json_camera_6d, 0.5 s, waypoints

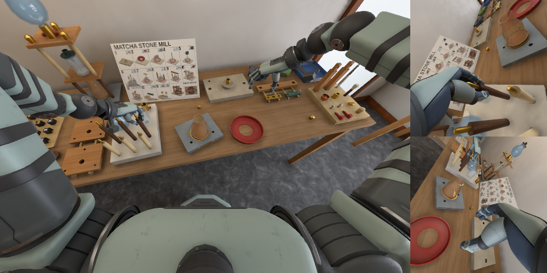R 214 -187 523, 0 49 87, -94 -29 16, 64, tips 12 1 105, 20 78 105, 5 78 106, -8 34 55. L -278 -62 564, 1 50 87, -51 75 -42, 12, tips 14 -31 104, 18 -57 106, 3 -55 105, -9 -34 56. Base. Head 0 60. Camera 624, 0 -49 -87
{"right": {"position": [0.214, -0.187, 0.523], "rotation": [-0.331, 0.824, -0.460, -0.944, -0.288, 0.162], "gripper": 0.064, "thumb": [0.012, 0.001, 0.105], "index": [0.020, 0.078, 0.105], "middle": [0.005, 0.078, 0.106], "ring": [-0.008, 0.034, 0.055]}, "left": {"position": [-0.278, -0.062, 0.564], "rotation": [0.859, 0.442, -0.259, -0.512, 0.748, -0.423], "gripper": 0.012, "thumb": [0.014, -0.031, 0.104], "index": [0.018, -0.057, 0.106], "middle": [0.003, -0.055, 0.105], "ring": [-0.009, -0.034, 0.056]}, "base": [0.000, 0.000, 0.000], "head": [0.001, 1.050]}

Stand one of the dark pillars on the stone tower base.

{"right": {"position": [0.215, -0.187, 0.523], "rotation": [-0.332, 0.824, -0.459, -0.943, -0.290, 0.161], "gripper": 0.064, "thumb": [0.012, 0.001, 0.105], "index": [0.020, 0.078, 0.105], "middle": [0.005, 0.078, 0.106], "ring": [-0.008, 0.034, 0.056]}, "left": {"position": [-0.278, -0.062, 0.564], "rotation": [0.859, 0.442, -0.258, -0.512, 0.748, -0.423], "gripper": 0.000, "thumb": [0.013, -0.041, 0.101], "index": [0.017, -0.052, 0.105], "middle": [0.004, -0.054, 0.105], "ring": [-0.008, -0.034, 0.056]}, "base": [0.000, 0.000, 0.000], "head": [0.003, 1.048]}
